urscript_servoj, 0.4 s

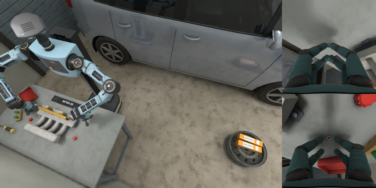R joints 88 48 -119 99 -96 77 -86, 411 -276 841, -19 -22 -96, 76 -65 0, 26, tips 19 -21 131, 19 21 131, -19 21 131, -19 -21 131. L joints 61 77 -86 120 -92 74 -1, 327 268 876, -20 -18 -96, 74 -68 -3, 5, tips 19 9 131, 19 -12 131, -19 -5 131, -19 7 130. Torso joints 740. Base. Camera 511 877 1950, -42 -21 -88, -34 94 -6
servoj([1.5316, 0.8320, -2.0768, 1.7259, -1.6720, 1.3407, -1.5083]) # right
rq_move(195) # right
set_thumb([0.019, -0.021, 0.131]) # right
set_index([0.019, 0.021, 0.131]) # right
set_middle([-0.019, 0.021, 0.131]) # right
set_ring([-0.019, -0.021, 0.131]) # right
servoj([1.0706, 1.3369, -1.5009, 2.0953, -1.6014, 1.2929, -0.0195]) # left
rq_move(245) # left
set_thumb([0.019, 0.009, 0.131]) # left
set_index([0.019, -0.012, 0.131]) # left
set_middle([-0.019, -0.005, 0.131]) # left
set_ring([-0.019, 0.007, 0.130]) # left
set_torso([0.740])
set_base([0.000, 0.000, 0.0000])

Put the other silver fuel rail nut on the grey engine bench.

servoj([1.5291, 0.8282, -2.0783, 1.7223, -1.6731, 1.3404, -1.5074]) # right
rq_move(194) # right
set_thumb([0.019, -0.022, 0.132]) # right
set_index([0.019, 0.021, 0.132]) # right
set_middle([-0.019, 0.022, 0.131]) # right
set_ring([-0.019, -0.022, 0.131]) # right
servoj([1.0335, 1.2829, -1.5598, 2.0030, -1.6270, 1.2301, -0.2001]) # left
rq_move(255) # left
set_thumb([0.019, 0.008, 0.130]) # left
set_index([0.019, -0.010, 0.130]) # left
set_middle([-0.019, -0.004, 0.130]) # left
set_ring([-0.019, 0.006, 0.129]) # left
set_base([0.000, 0.000, 0.0002])
